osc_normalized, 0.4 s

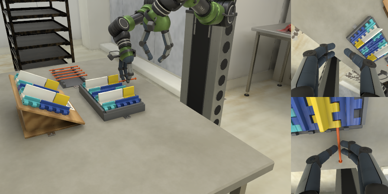R 403 -46 43, 0 0 -100, -17 -98 0, 6, tips 0 -13 145, 12 11 146, -12 11 146. L 484 240 231, 0 0 -100, 48 -88 0, 22, tips 0 20 145, 12 -19 147, -12 -19 147. Base. Camera 1066 879 482, -58 -69 -42, -77 64 1

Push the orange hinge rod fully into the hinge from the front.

[-0.335, 0.091, 0.012, 0.000, 0.000, 0.000, 0.66, 0.000, -0.035, 0.000, 0.000, 0.035, 0.000, 0.000, 0.040, 0.000, -0.004, 0.000, 0.002, 0.000, 0.000, 0.000, 0.65, 0.000, 0.000, 0.000, 0.000, 0.000, 0.000, 0.000, 0.000, 0.000, 0.000, 0.000, 0.000]
